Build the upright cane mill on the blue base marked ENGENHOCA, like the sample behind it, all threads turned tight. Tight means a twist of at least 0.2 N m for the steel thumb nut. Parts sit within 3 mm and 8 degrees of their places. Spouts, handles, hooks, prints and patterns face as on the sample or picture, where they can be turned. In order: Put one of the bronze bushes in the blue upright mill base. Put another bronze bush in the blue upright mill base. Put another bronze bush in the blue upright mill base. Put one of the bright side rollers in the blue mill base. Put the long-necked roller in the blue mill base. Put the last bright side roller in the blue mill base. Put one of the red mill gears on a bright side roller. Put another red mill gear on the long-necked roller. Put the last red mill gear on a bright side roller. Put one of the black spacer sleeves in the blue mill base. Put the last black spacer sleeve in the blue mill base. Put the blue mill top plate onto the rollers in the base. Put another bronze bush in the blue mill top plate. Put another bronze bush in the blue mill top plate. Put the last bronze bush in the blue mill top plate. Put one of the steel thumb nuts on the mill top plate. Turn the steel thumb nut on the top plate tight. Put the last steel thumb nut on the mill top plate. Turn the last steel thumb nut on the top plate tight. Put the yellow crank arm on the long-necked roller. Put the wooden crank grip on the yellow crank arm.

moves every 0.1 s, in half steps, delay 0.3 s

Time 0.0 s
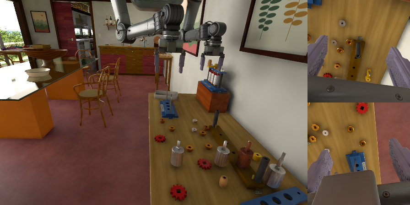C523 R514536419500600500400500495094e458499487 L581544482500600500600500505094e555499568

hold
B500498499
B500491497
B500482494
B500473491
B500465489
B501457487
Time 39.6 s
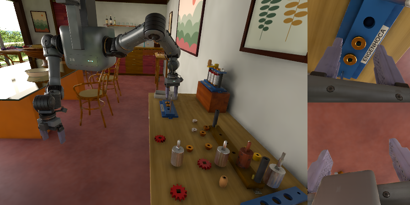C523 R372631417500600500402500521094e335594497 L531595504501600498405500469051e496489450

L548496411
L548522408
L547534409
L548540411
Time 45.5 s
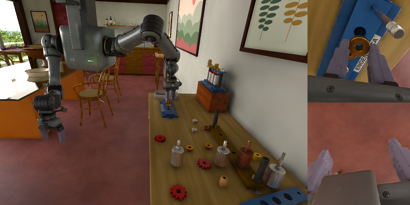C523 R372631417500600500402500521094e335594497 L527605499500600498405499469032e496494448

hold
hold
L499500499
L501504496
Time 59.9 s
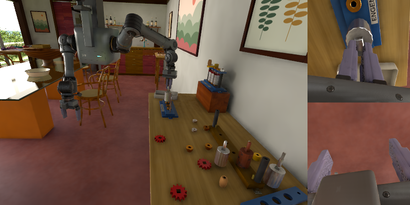C523 R366631476500600500402500521094e330594555 L527589524499600499406499535011e468487494

L501504499
L501504499
hold
hold
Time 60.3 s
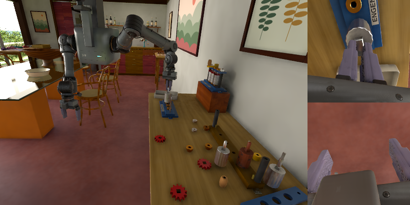C523 R366631476500600500402500521094e330594555 L526591524499600499406500535011e468489494

L500502500500500500512
hold
hold
hold
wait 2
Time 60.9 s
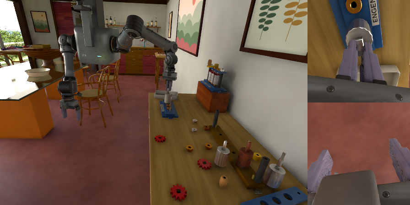C523 R366631476500600500402500521094e330594555 L527592524499600499406499535011e469489494

hold
hold
L500478500500500500512
L504454498500498500500
L518438492500484500500
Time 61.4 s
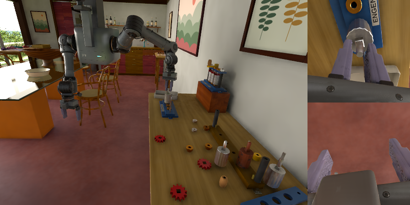C523 R366631476500600500402500521094e330594555 L527592524499600499406500535023e469489494

L535434483500468500500e504456523
L557452471500448500500e522462529
L577476465501432499500e544474535
L582488462501426499500
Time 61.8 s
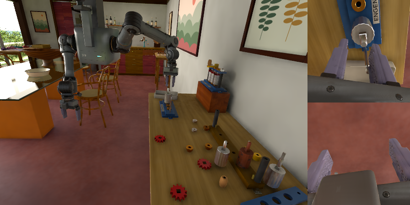C523 R366631476500600500402500521094e330594555 L529582523499600499403500526035e467485495

L577488462500428500500
L561492470500442500500
L543496480499460499500
L521500489499478499500
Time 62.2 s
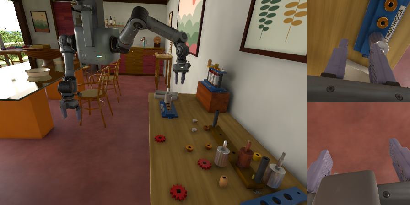C523 R366631476500600500402500521094e330594555 L546576515500600500403500476035e475478503

hold
hold
hold
hold
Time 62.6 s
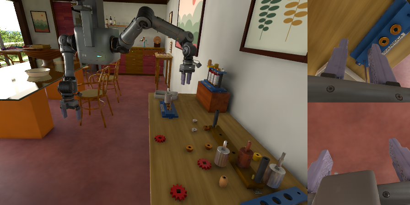C523 R366631476500600500402500521094e330594555 L554575511500600499413500451035e483477509

B501505497
B501512492
B501521487
L506496497 B501530481
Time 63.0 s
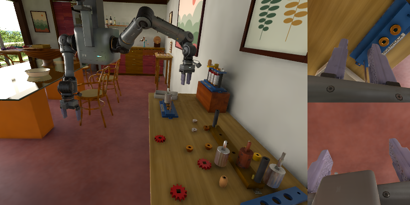C523 R366631476500600500402500521094e330594555 L553575511500600499412500452035e483477509

B502538476
B502545472
B503551468
B503556464
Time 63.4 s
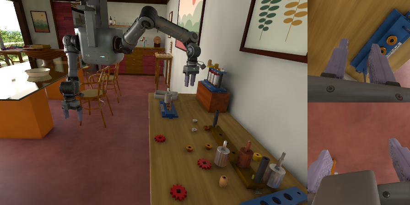C523 R371631474500600500403500526094e337594555 L560575500500600499410500456035e488477502

B504560461
B504564459
B504566458
B505568457
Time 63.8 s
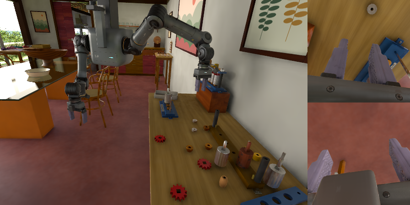C523 R381631469500600500407500536094e355594553 L572575475500600499406500466035e500477486

B505568457
B505566458
B504564459
B504561461
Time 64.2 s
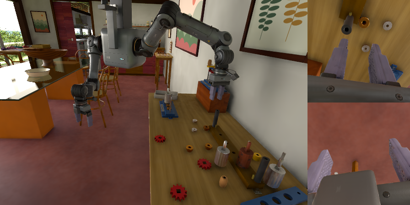C523 R394631460500600500412500548094e378594548 L584575442500600499402500478035e513477462

B503557464
B503552467
B503545471
B502538475
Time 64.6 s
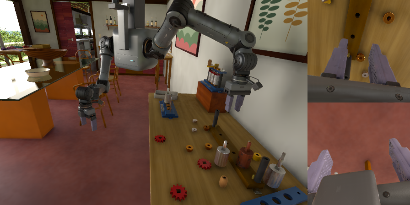C523 R405631451500600500419500559094e401594540 L591575409500600499400500491035e524477437

B501531480
B501523485
B501514491
B500506496
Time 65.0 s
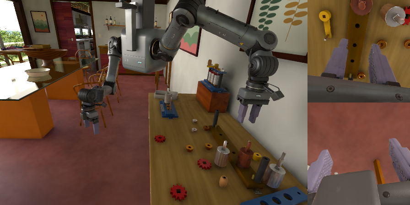C523 R411631444500600500424500565094e416594532 L593575385500600499400500499035e529477419

hold
hold
hold
hold
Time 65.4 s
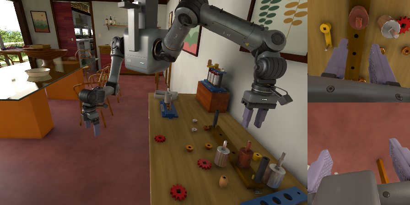C523 R413631442500600500426500567094e421594529 L593575379500600499400500502035e530477412

L515498478500480500500
L531498455500456500500
L547496435500438500500
L557498422500424500500
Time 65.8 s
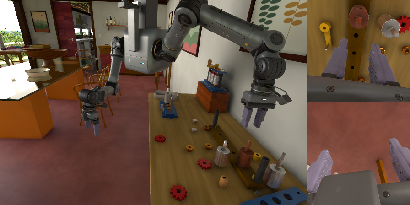C523 R413631442500600500426500567094e421594530 L593575379500600499400500500035e530477413

L560504419500420500500
L555514423500426500500
L536528446500450500500
L518538475499476499500
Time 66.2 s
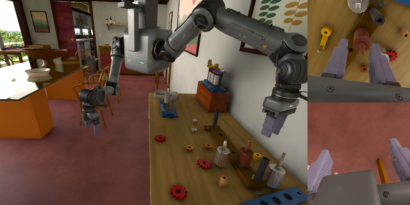C523 R413631442500600500426500567094e421594529 L604575364500600500413500451035e546479415

L504528493499490499500
L500510497
hold
L501500501
